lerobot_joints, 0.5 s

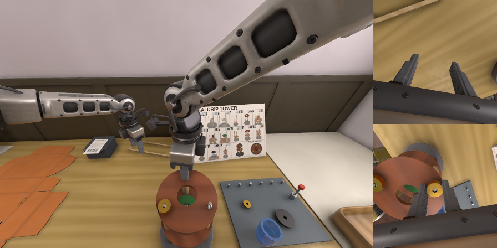R joints 143 -12 -130 98 -27 51 153, 340 67 257, 1 0 -100, 100 6 1, 26. L joints 105 54 -119 90 -81 73 2, 480 320 161, 0 0 -100, -50 -87 0, 58. Torso joints 456. Base. Camera 127 19 549, 82 18 -54, 21 -98 0
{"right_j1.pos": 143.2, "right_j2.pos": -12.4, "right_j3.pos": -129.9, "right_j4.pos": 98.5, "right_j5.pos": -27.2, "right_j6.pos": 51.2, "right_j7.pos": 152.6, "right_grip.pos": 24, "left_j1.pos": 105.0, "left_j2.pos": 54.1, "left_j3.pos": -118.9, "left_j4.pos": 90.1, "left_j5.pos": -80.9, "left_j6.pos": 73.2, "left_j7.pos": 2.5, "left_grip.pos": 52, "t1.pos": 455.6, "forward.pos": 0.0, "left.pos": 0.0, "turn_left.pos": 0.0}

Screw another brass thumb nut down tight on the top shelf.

{"right_j1.pos": 141.5, "right_j2.pos": -10.9, "right_j3.pos": -128.3, "right_j4.pos": 98.7, "right_j5.pos": -30.7, "right_j6.pos": 52.1, "right_j7.pos": 144.6, "right_grip.pos": 37, "left_j1.pos": 104.9, "left_j2.pos": 54.0, "left_j3.pos": -118.9, "left_j4.pos": 90.0, "left_j5.pos": -80.9, "left_j6.pos": 73.2, "left_j7.pos": 2.5, "left_grip.pos": 52, "t1.pos": 455.7, "forward.pos": 0.0, "left.pos": 0.0, "turn_left.pos": 0.0}
